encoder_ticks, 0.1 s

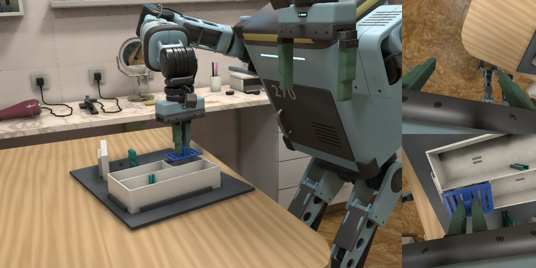R joints 134 13 -109 97 -75 74 -13, 466 -13 933, 0 0 -100, 100 5 0, 10. L joints 3 124 37 98 121 -94 27, 453 405 1133, 0 0 -100, 0 -100 0, 110. Torso joints 401. Base. Camera 926 882 1252, -48 -83 -27, -86 51 -4
3576,2195,808,3157,1195,2886,1898,10,2083,3454,2475,3160,3429,979,2350,110,401,0,0,2048

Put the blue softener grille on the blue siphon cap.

3574,2196,806,3159,1192,2884,1900,0,2082,3454,2475,3160,3429,979,2350,110,401,0,0,2048
